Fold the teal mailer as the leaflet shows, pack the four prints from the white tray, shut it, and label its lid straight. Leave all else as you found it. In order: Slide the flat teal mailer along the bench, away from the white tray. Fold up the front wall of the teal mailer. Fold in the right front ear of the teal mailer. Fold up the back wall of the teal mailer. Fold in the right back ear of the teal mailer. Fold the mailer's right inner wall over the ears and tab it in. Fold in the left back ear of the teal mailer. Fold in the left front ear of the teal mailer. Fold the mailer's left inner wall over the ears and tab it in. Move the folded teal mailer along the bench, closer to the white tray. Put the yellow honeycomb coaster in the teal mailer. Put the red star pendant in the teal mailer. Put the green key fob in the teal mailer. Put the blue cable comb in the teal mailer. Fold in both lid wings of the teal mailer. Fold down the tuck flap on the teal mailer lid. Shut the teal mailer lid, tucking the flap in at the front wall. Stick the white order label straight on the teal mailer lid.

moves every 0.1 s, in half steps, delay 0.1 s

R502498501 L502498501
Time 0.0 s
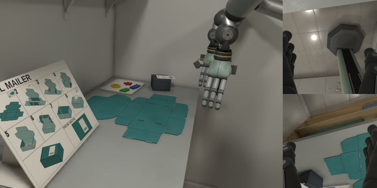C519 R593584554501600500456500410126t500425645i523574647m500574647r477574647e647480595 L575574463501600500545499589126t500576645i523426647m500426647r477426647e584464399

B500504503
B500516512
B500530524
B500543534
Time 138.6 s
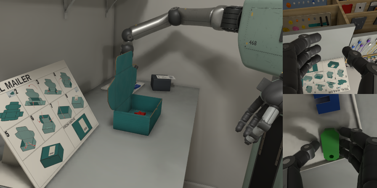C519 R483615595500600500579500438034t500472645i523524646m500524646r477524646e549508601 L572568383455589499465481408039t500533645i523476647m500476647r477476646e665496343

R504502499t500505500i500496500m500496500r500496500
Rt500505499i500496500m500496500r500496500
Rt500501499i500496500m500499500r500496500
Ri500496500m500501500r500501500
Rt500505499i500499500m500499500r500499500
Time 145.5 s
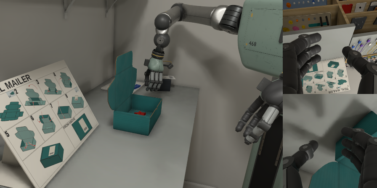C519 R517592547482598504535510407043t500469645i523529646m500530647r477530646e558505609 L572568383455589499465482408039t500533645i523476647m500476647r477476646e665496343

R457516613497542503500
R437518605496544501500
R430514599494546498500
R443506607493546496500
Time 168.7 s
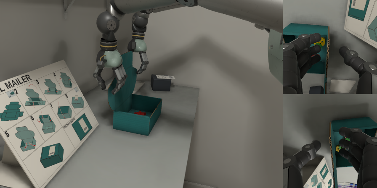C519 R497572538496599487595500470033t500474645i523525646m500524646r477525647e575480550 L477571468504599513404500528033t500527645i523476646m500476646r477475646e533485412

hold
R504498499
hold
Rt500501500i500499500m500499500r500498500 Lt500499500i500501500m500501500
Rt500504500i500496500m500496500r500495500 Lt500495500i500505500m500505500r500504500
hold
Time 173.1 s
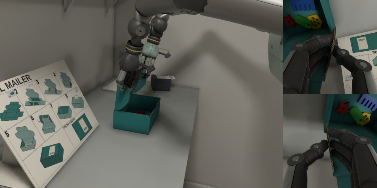C519 R507573527474596493494491401000t500490644i523505645m500506645r477507647e588489570 L492572472482596519451508413000t500510645i523497646m500495647r477491647e530490391

R506504479493548511500 L517504513515450504500
R510506480493544517500t500510496i500497500r500490496e510512511 L520508510516454509500
R517512482494536523500e518518519 L523512506517462515500
R529522485497522536500e534530534 L531520500521476528500
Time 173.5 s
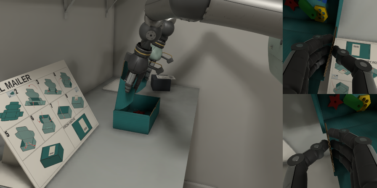C519 R509575522461592498465483408000t500490644i523505645m500507646r477507647e591492573 L496573475469593522481516403000t500510644i523497646m500494647r477491647e530494388

R537530485500508546500 L539530494525492540500r500510496
R539536488504498549500 L540536488523502545500e503540451
R534540488507492552500 L537540487523506547500
R529534491506492541500 L528534487517508538500
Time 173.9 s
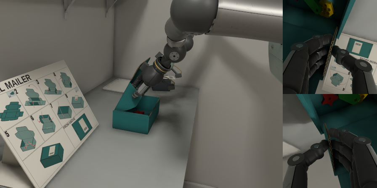C519 R516582520431572500472473408000t500490644i523506646m500507646r477506647e603504583 L503580474441573536476527407000t500510644i523497646m500494647r477491647e530503378

R520524495505494528500i500495498e553558527 L519526491511506528500
R514522495506494524500e551560520 L517524492508504523500e508540469
R514520495504494524500e546560514 L517524492508504523500e507526473
R514518495502496523500e535552507 L516522494507506520500e502500492
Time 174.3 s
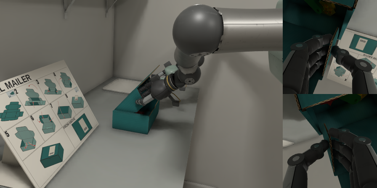C519 R519587519419558499481472406000t500490644i523506646m500507646r477506647e614516587 L506585473431557543467529410000t500510644i523496646m500494647r477491647e532510371

R511514497503496521500e519548499 L512520493506506518500t500489496e493476519
R506512500503496519500e512542495 L510518494506504516500e488468544
R504512499504496518500e506542493 L507518496506504516500e486474569
R506512500504496518500e505542491 L507518498507506514500e490504560
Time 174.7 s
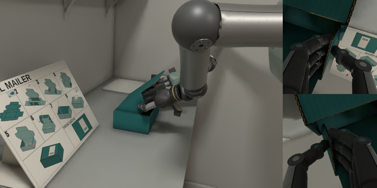C519 R521591519412547498487472405000t500491644i523506646m500507646r477506647e617526587 L508589472426546548461529412000t500510645i523496646m500494647r477491647e530505379

R506512500504496518500e503542488 L508518500505508514500e500568515
R507508498502498515500e503536490 L505516491503504513500e510598486
R503502495501498511500 L498510485501500511500e509562490
hold
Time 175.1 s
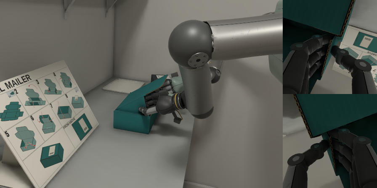C519 R522593519407538497492473404000t500491644i523506646m500507646r477507647e618533585 L509591471423539551457527414000t500509645i523496646m500494647r477490647e531519379

R502498501 Lr500512494
Rt500509496i500495497r500489494
hold
hold
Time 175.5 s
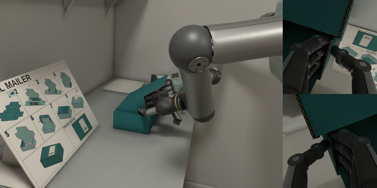C519 R522593519407537497492473404000t500491644i523505646m500507646r477508647e618533585 L508591471423538551457527414000t500509645i523496646m500494647r477491647e531519380

Rt500505498i500497499m500497499r500493497
Rt500501500i500499500m500499500r500499500
Rt500499500i500501500m500501500r500501500
hold
Rt500499500i500501500m500501500
Ri500502500m500501499r500500499
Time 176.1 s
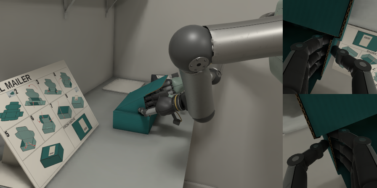C519 R522593519407537497492473404002t500489644i523506646m500508646r477510648e618533585 L508591471423538551457527414000t500509645i523496646m500494647r477491647e531519380

Rt500496500i500505501m500504500r500504500
Rt500491500i500510500m500508500r500511499
Rt500485500i500513500m500512501r500513499
Rt500481499i500514500m500513500r500512499
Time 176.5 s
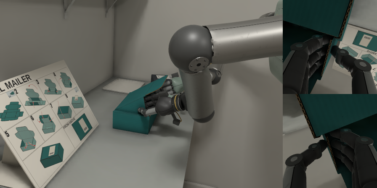C519 R522593519407537497492473404012t500483645i523512646m500513646r477515647e618533585 L508591471423538551456527414000t500509645i523496646m500494647r477491647e531519380

Rt500481499i500514500m500513500r500511500
Rt500487500i500513500m500513500r500511500
Rt500491500i500513500m500513500r500511500
Rt500492501i500512500m500513500r500512500 Lt500491496m500509496
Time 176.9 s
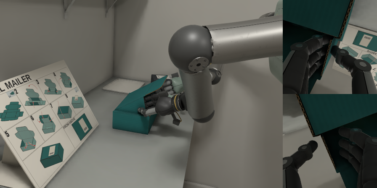C519 R522593519407537497492473404045t500465644i523528646m500528646r477529646e618533585 L508591471423538551456527414000t500509645i523496646m500494647r477491647e531519380

Rt500490500i500512500m500512500r500512500
Rt500488500i500512500m500512500r500512500
Rt500488500i500512500m500512500r500512500
Rt500487500i500512500m500512500r500512500
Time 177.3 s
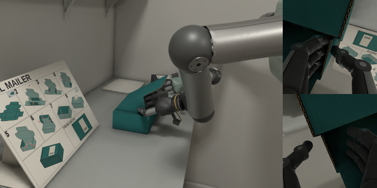C519 R522593519407537497492473404070t500455645i523542646m500542646r477542647e618533585 L508591471423538551456527414000t500510645i523496646m500494647r477491647e531519380

Rt500487500i500512500m500512500r500512500
Rt500488500i500512500m500512500r500512500
Rt500489500i500512500m500512500r500512500
Rt500486500i500512500m500512500r500512500
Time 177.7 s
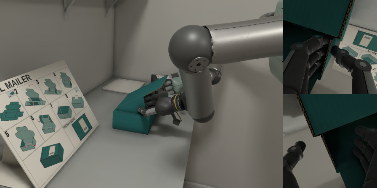C519 R522593519407537497492473404098t500441645i523557647m500557647r477557647e618533585 L508591471423538551456527414000t500510645i523496646m500494647r477491647e531519380

Rt500487500i500512500m500512500r500512500
Rt500488500i500512500m500512500r500510500
Rt500493500r500507500
Rr500504500
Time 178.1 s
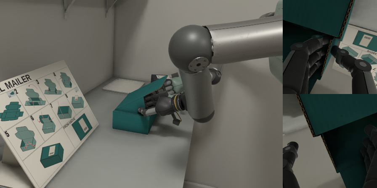C519 R522593519407537497492473404126t500427645i523572647m500572646r477571647e618533585 L508591471423538551456527414000t500510645i523496646m500494647r477491647e531519380

hold
hold
hold
hold
R511496499
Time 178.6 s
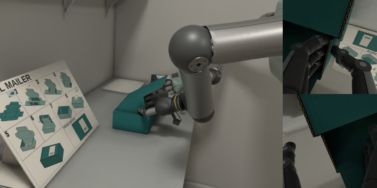C519 R522593519407537497492473404126t500425645i523574647m500574647r477574647e618533585 L508591471423538551456527414000t500510645i523496646m500494647r477491647e531519380

R532486502
R550480513 L503498497502500501500
R559478536 Lr500512494
R554480562
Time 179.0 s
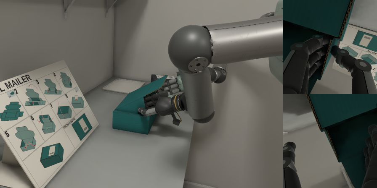C519 R531589523407537497492473404126t500425645i523574647m500574647r477574647e628530589 L508591471423538551456527414000t500510645i523496646m500494647r477491647e531519380

R543484588500500500500
R525480592505494495500
R505462566513480489500 L502500499
R490448537519472482500
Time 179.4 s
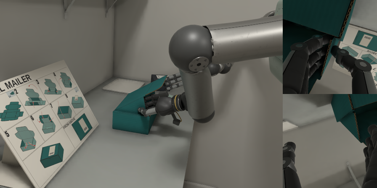C519 R536584540409541493498477403126t500425645i523574647m500574647r477574647e649516594 L508591472423537551456527414000t500510645i523496646m500494647r477491646e531519380

R485442525523468477500
R481438516523464475500
R478436511526464474500
R473430507531460471500
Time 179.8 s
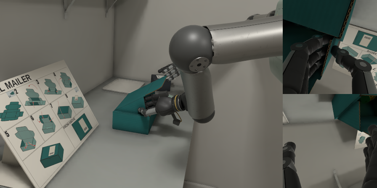C519 R532571545421557479521494402126t500425645i523574647m500574647r477574647e655508594 L508591471423537551456527414000t500510645i523496646m500494647r477491646e531519380

R462422494536452466500e400450502 Le500502500
R453422475536448464500e359430492
R438438444536452466500
R432464414533456469500
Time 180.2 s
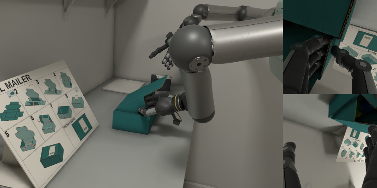C519 R523556540446580473554508417126t500425645i523574647m500574647r477574647e629495592 L508591472423538551456527414000t500510645i523496646m500494647r477491646e531519380

R428474398530458473500
R428478398528462474500e331430397
R433480403528464474500e351432377
R436482404527464476500e366442359
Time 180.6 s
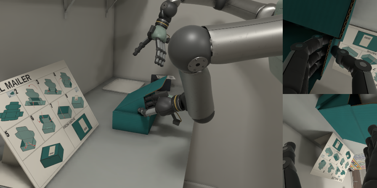C519 R507552519472594479579510439126t500425645i523574647m500574647r477574647e592480571 L508592472423538551456527414000t500510644i523496646m500494647r477491646e531519380

R446492407524466480500e385458349
R454500409524468480500 Lt500492497i500506497r500513494
R463508414522470481500
R473520416519472482500e440500331
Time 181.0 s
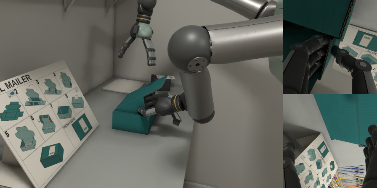C519 R497552500492599492593504463126t500425645i523574647m500574647r477574647e571473536 L508591471423537551456527414000t500510645i523496646m500494647r477491646e531519380

R481526425519474484500e459506330
R488514451513484491500e480510383
R496502482504494499500e493506455
hold
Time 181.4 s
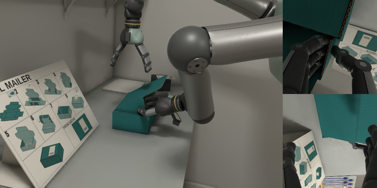C519 R493556488500600500597500475126t500425645i523574647m500574647r477574647e566473512 L508591471423537551456527414000t500510645i523496646m500494647r477491646e531519380

hold
hold
hold
hold
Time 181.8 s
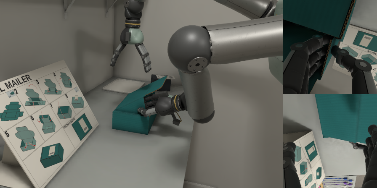C519 R494556489500600500597500475126t500425645i523574647m500574647r477574647e566473513 L508591471423538551456527414000t500510645i523496646m500494647r477491646e531519380

R506500500
hold
hold
hold
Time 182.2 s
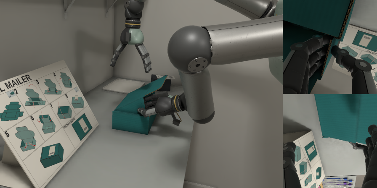C519 R494556489500600500597500475126t500425645i523574647m500574647r477574647e566473513 L508591471423537551456527414000t500510645i523496646m500494647r477491646e531519380

hold
Lt500495498i500503499m500505498r500507497
Lt500499500i500501500m500501500r500501500
Lt500501500i500499500m500499500r500499500
hold
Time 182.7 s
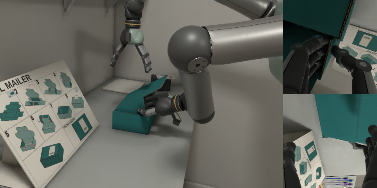C519 R494556489500600500597500475126t500425645i523574647m500574647r477574647e566473513 L508591471423537551456527414000t500510645i523496647m500493648r477489647e531519380

Lt500501500i500498500m500499500r500500499
Lt500501500i500498500r500500499
Lt500505500i500495500m500495499r500497499
Lt500510500i500489500m500490499r500492499
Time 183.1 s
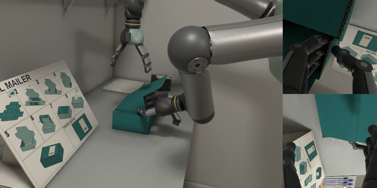C519 R494556489500600500597500475126t500425645i523574647m500574647r477574647e566473513 L508591471423537551456527414004t500513645i523494646m500491648r477488647e531519380

Lt500514499i500486500m500488499r500489499
Lt500513500i500485500m500487500r500488500
Lt500512500i500486500m500488500r500488501
Lt500511500i500487500m500488500r500489501
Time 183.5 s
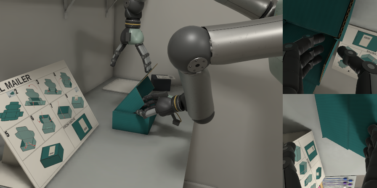C519 R494556489500600500597500475126t500425645i523574647m500574647r477574647e566473513 L508592471423537551456527414031t500526645i523478646m500478647r477475646e531519380

Lt500511500i500488500m500488500r500488500
Lt500512500i500488500m500488500r500488500
Lt500512500i500488500m500488500r500488500
Lt500513500i500488500m500488500r500488500
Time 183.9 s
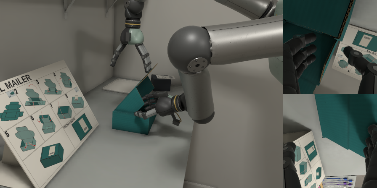C519 R494556489500600500597500475126t500425645i523574647m500574647r477574647e566473513 L508592471423537551456527414057t500538645i523464646m500464647r477462647e531519380

Lt500512500i500489500m500489500r500489500
Lt500508500i500492500r500493500
Lt500504500r500497500
hold
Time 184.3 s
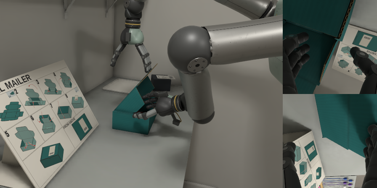C519 R494556489500600500597500475126t500425645i523574647m500574647r477574647e566473513 L508591471423537551456527414078t500549645i523453647m500453647r477452647e531519380

hold
Lm500499500
L512494493e504508485
L528486479e510526470
L539482461500500500500e517536451
R504498499 L534480441e527536422
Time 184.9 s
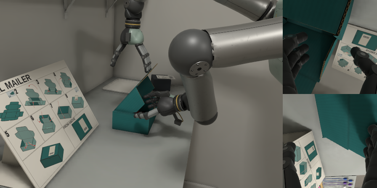C519 R494556489500600500597500475126t500425645i523574647m500574647r477574647e566473513 L511590468423538551456527414079t500549645i523453647m500453647r477452647e533524374

L519482422500500500500e541520387
L496488406e562500353
L478490411498506499500e576474348
L473492445494518498500e562438382
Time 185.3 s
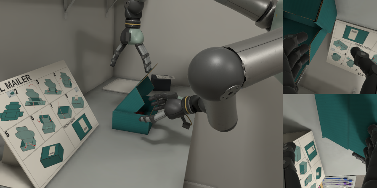C519 R494556489500600500597500475126t500425645i523574647m500574647r477574647e566473513 L512586450423538551456527414079t500549645i523453647m500453647r477452647e546524345

L475494477489526495500
L471496484486530492500
L469498492484536491500
L460498502478548488500
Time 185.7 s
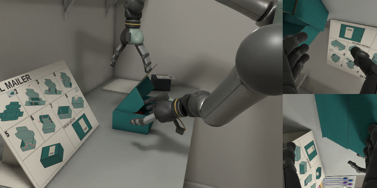C519 R494556489500600500597500475126t500425645i523574647m500574647r477574647e566473513 L506586444436545562440522423079t500549645i523453647m500453647r477452647e553509333

R511504499 L454498510471558484500e492456508
R526522495e505496522 L447498513467566483500e474474528
R539540492e506496539 L448498515466568481500e450470563
R543546493 L449496520466568481500
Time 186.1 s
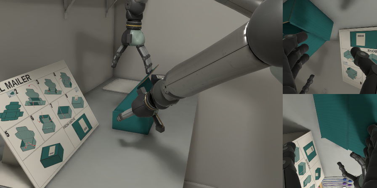C519 R497559488500600500597500475126t500425645i523574647m500574647r477574647e567472518 L496586445472565571414516452079t500549645i523453647m500453647r477452647e548501339

R543548495499500502500 L453498523467566483500e422468630
R541546492 L455498521469564485500
R541542492499500502500 L459498522470564488500
R540546490 L460500525473566499500e453488692
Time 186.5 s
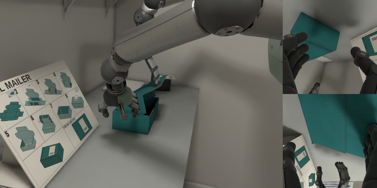C519 R505570486499600500597501475126t500425645i523574647m500574647r477574647e567475527 L486586449514581557402521494079t500549645i523453647m500453647r477452647e533493370

R535550493501500502500 L467508531480568511500e474512682
R529556493501500504500e491538516 L476516535488570522500e490522655
R522560495500500506500e491544516 L484520535494568531500e501520612
R518560496 L491522533498566537500e505524574
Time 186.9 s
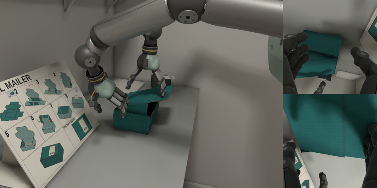C519 R512582485497600501597503475126t500425645i523574647m500574647r477574647e566482531 L479589456528590535410512541079t500549645i523453647m500453647r477452647e530495400

R518558494501500504500 L491522533502566538500e506526555
R518556496504500509500 L491526533502566538500e503522542
R513552497504500516500 L495528536502564538500e504520530
R509544498505500522500 L504530540503558534500e503520519
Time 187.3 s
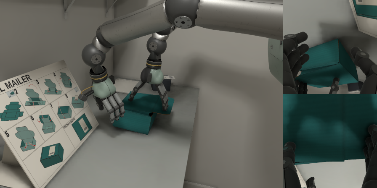C519 R515594484492600503596509475126t500425645i523574647m500574647r477574647e565488532 L476594463516596525441489580079t500549645i523453647m500453647r477452647e530499408

R511534499507500527500 L513534545503548528500e499522518
R522528495506500522500 L522534541502528517500e504526518
R529522493504500516500m500499500r500499500 L526528534500510506500e499524518
R522512495503500511500t500504502 L518516519499502502500
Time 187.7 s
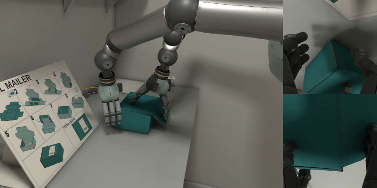C519 R518600483475597506594526476126t500421643i523574647m500575646r477575646e565490534 L479602472507597523469480593079t500549645i523453647m500453647r477452647e531503411

R508506500501500504500t500505502r500498500 L507502506
R504504501i500499500
Rt500504502
hold
